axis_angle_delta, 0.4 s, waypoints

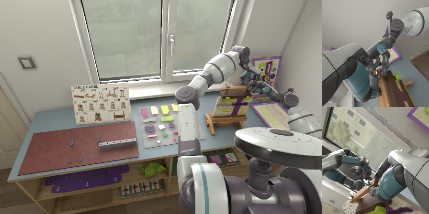R 844 -243 360, 1 100 -4, 100 -1 3, 9, tips 23 37 152, 24 76 154, 9 56 78. L 844 -222 388, 0 0 -100, -20 98 0, 12, tips 24 -36 133, 26 -81 135, 9 -54 93. Base. Camera -215 347 1112, 75 0 -67, 2 -100 2

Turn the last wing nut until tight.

right position: 0.0 0.0 0.0; rotation: 0.06 -0.87 -0.48 0.1; gripper: 0.0; thumb: 0.4 3.2 -1.2; index: 0.5 -2.9 -1.2; middle: 0.0 0.0 0.0
left position: -0.1 0.0 1.6; rotation: 0.02 -0.34 -0.94 0.1; gripper: 1.2; thumb: -0.1 0.1 0.0; index: 0.0 0.0 -0.1; middle: -0.1 0.0 0.0
base: 0.0 0.0 0.0
